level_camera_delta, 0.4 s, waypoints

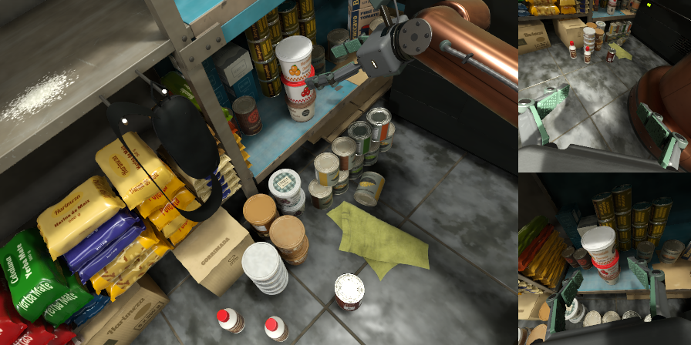R 46 482 579, -67 54 51, 60 0 80, 100. L -17 521 -332, 5 64 77, 100 2 -8, 138. Camera 839, -18 82 55, 98 21 0

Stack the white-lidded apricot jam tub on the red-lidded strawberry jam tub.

R529501472500499500504 L500500500
